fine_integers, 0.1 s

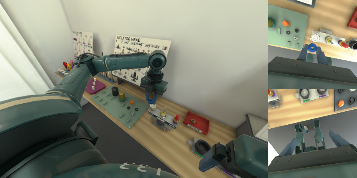R 243 -99 216, 0 0 -100, 0 -100 0, 110. L 416 187 159, 0 0 -100, 0 -100 0, 30. Base. Camera 98 53 480, 63 49 -60, 61 -79 0
24347,-9864,21551,31408,-12,10,11000,41636,18726,15894,31401,-55,-42,2979,0,0,0

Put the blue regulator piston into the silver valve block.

24341,-9867,21537,31416,-11,0,11000,42836,14476,16095,31362,-62,22,1780,-14,-7,-1
